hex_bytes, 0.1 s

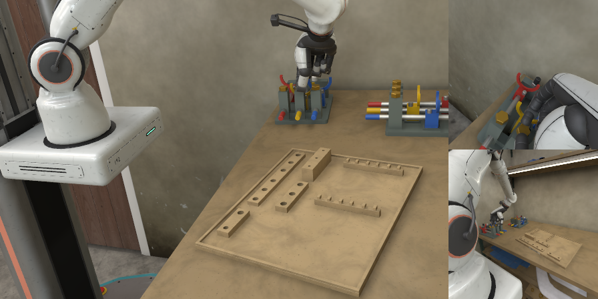R 154 447 1282, -22 98 1, 15 2 99, 4, tips 24 47 153, 26 82 156, 9 62 98, -14 57 88, -30 56 79. Base. Camera 541, -6 42 90, 99 13 0

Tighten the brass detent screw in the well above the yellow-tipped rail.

7FD802804788803A1EFFF8008008008008008008018017E38008077EF7FF8077EA800800800
